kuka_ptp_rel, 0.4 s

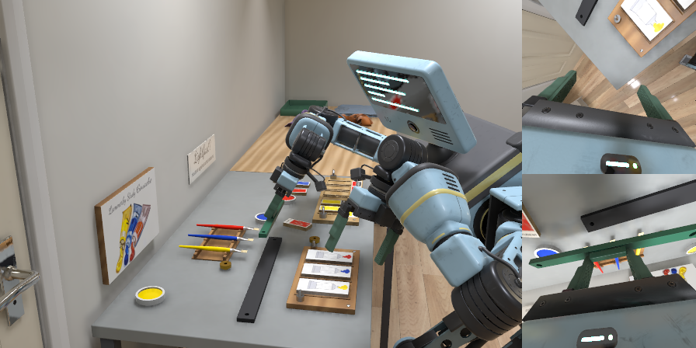R joints 149 38 -95 115 -99 90 96, 551 -166 108, 46 -12 -88, 33 94 4, 59. L joints 126 54 -49 129 -88 116 -9, 448 257 174, 40 1 -92, -90 -17 -40, 110. Torso joints 243. Base. Camera 762 1204 644, -13 -95 -30, -99 14 -1

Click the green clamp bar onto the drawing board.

R: PTP_REL {A1 -0.49, A2 -18.98, A3 0.50, A4 -4.82, A5 1.30, A6 4.35, A7 13.53}
R: GRIP(49.0)
